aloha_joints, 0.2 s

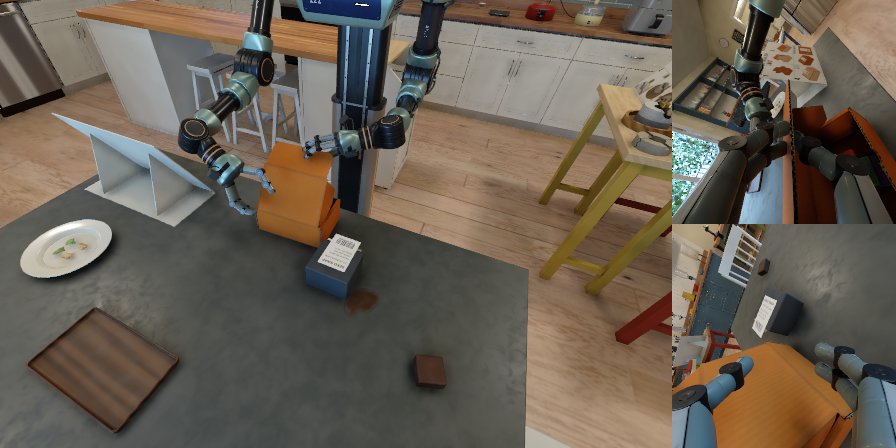R joints 22 0 58 56 -80 55, 546 -47 924, 7 82 -57, 45 -54 -71, 65, tips 0 -41 145, 12 40 146, -12 40 147. L joints -21 -2 108 72 -66 -57, 391 24 1002, 40 -87 -28, -54 1 -84, 0, tips 0 13 145, 12 -1 146, -12 -2 145. Torso joints 875. Base. Camera 1076 378 1469, -67 -26 -69, -38 92 3
[-0.371, -0.038, 1.886, 1.255, -1.149, -0.999, 0.00, 0.000, 0.013, 0.145, 0.012, -0.001, 0.146, -0.012, -0.002, 0.145, 0.392, 0.002, 1.017, 0.978, -1.404, 0.963, 0.51, 0.000, -0.041, 0.145, 0.012, 0.040, 0.146, -0.012, 0.040, 0.147, 0.875, 0.000, 0.000, 0.000]

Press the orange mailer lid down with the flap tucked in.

[-0.369, -0.039, 1.882, 1.253, -1.149, -1.000, 0.00, 0.000, -0.009, 0.133, 0.012, 0.019, 0.135, -0.012, 0.016, 0.134, 0.423, -0.063, 0.876, 0.942, -1.351, 0.916, 0.51, 0.000, -0.041, 0.145, 0.012, 0.040, 0.146, -0.012, 0.040, 0.146, 0.875, 0.000, 0.000, 0.000]
